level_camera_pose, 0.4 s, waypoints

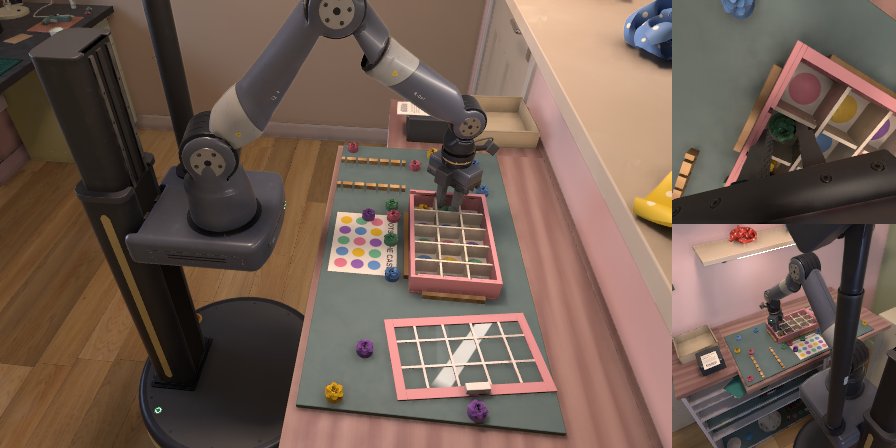R 256 690 850, 0 100 0, 62 0 -78, 30. Base. Camera 734, 0 66 75, 100 0 0
R564672462500600500562500422030 B500500500

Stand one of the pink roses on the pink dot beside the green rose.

R564668463500600500562500422027
